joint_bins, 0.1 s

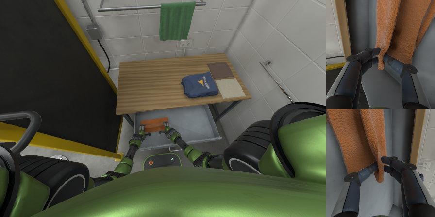R joints -28 -8 65 -6 -39 28, 455 -79 732, 84 10 -53, 53 -1 85, 2, tips 0 -9 143, 12 9 145, -12 10 145. L joints -16 -11 67 -1 -38 12, 454 133 731, 84 -11 -53, -53 0 -85, 0, tips 0 10 144, 12 -7 146, -12 -7 146. Torso joints 763. Base. Head -8 62. Camera 96 -9 1749, 46 -6 -88, -14 -99 0

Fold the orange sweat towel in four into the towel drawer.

126 127 128 127 129 131 0 128 128 128 128 128 128 128 128 128 126 126 130 127 128 130 0 128 128 128 128 128 128 128 128 128 128 128 128 128 128 128
